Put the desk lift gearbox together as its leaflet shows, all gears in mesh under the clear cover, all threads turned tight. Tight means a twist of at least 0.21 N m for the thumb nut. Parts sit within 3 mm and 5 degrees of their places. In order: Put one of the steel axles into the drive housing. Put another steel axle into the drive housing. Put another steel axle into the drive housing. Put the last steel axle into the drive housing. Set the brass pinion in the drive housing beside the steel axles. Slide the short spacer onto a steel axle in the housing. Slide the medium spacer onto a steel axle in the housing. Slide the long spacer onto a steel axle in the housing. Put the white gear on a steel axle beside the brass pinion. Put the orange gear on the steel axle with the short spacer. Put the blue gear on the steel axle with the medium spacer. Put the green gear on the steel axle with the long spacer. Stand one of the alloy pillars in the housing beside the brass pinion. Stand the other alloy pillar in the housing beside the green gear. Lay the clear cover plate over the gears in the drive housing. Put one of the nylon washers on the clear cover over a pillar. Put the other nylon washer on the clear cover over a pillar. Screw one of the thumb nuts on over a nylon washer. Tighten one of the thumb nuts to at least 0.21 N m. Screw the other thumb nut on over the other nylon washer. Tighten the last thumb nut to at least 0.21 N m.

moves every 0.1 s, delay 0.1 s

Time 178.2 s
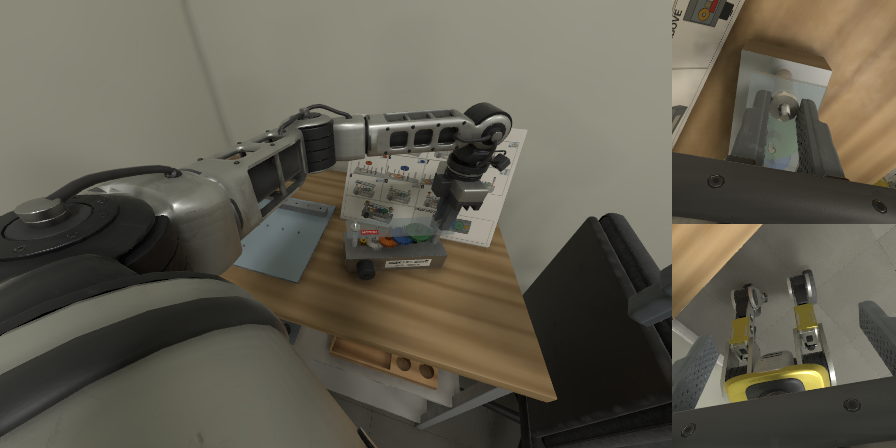C543 R566533255500600500571500429110e612502205 L563584343500600500506500400022e491534337 E545543

L500501500
hold
L500501500500500500509
hold
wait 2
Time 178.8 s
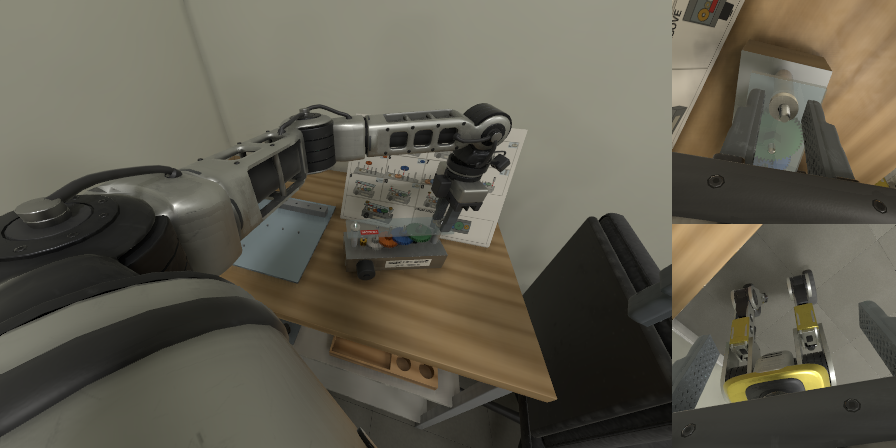C543 R566533255500600500571500429110e612502205 L563584343500600500506500400031e491534337 E545543

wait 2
L500493500
L498484501500500500510
L491477505500498500500
L481477510500495500500
L469486516500491500500
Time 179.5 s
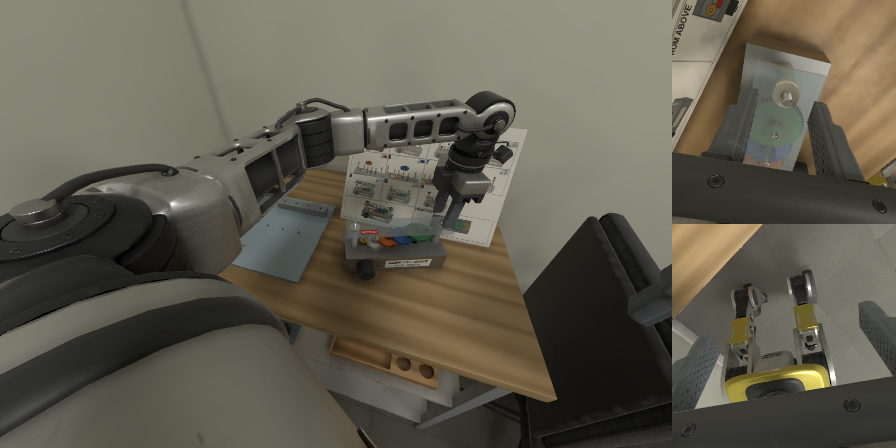C543 R566534255500600500571500429110e612502205 L561578344500600500507500400041e489531338 E545543

L458495522500488500500
L453500525500485500500
L452500525500485500500
L453501524500485501500
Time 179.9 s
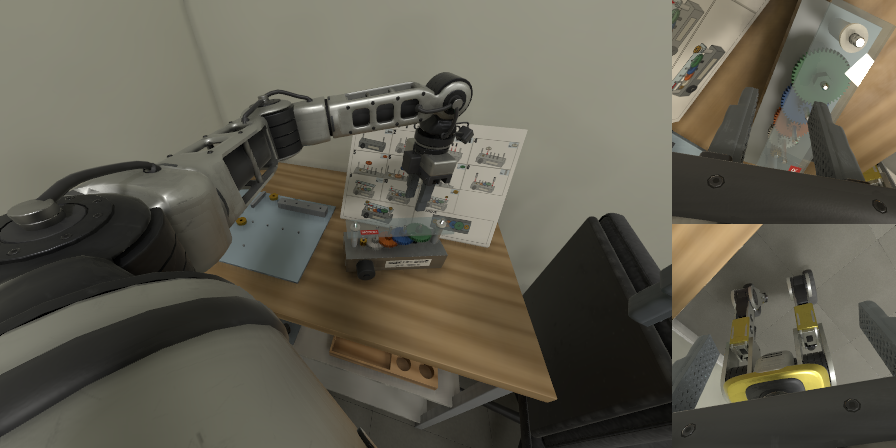C543 R566533255500600500571500429110e612502205 L545575352501600500524500403041e474530342 E545543

L453501524500485501500
L456501523499486500500
L460500521499487500500
L469501517500490500500
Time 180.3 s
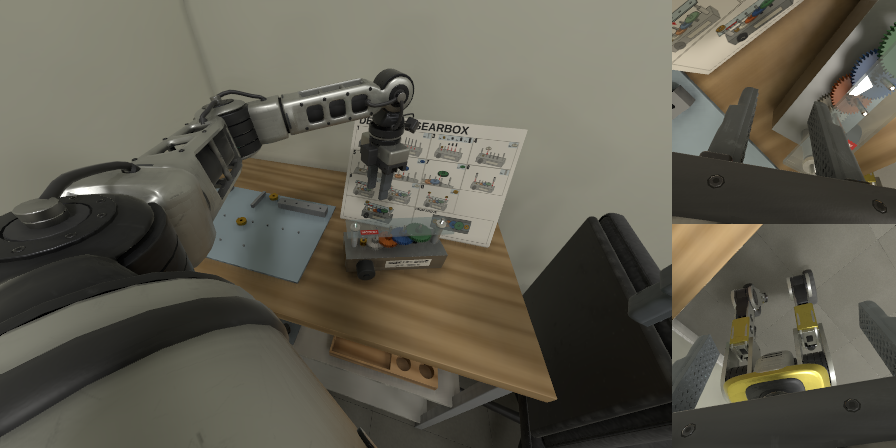C543 R566533255500600500571500429110e612502205 L524575362500600500545500411041e456531342 E545543

L476501512500492501500
L476501512500492501500
L470501516500491500500
L463502520500488500500
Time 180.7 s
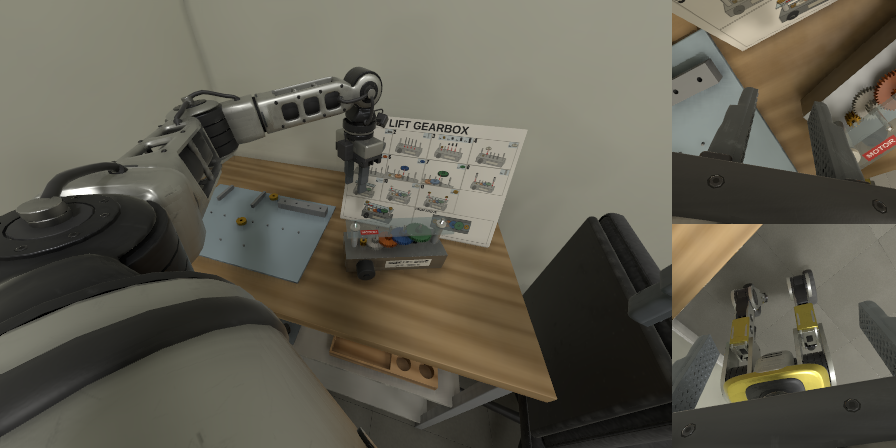C543 R566534255500600500571500429110e612503205 L512575369500600500557500418041e447530340 E545543

L459503522500487500500
L465504519500489500500
L472505514500491500500
L475505513500491500500
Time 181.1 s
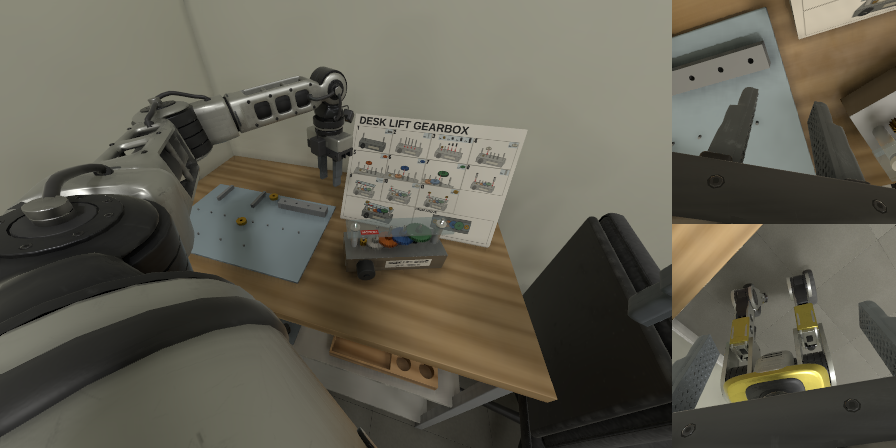C543 R566533255500600500571500429110e612502205 L496577377500600500570499429041e437530337 E545543

L472506514501491500500
L465509518501489501500
L458513522500486501500
L455514524500485500500
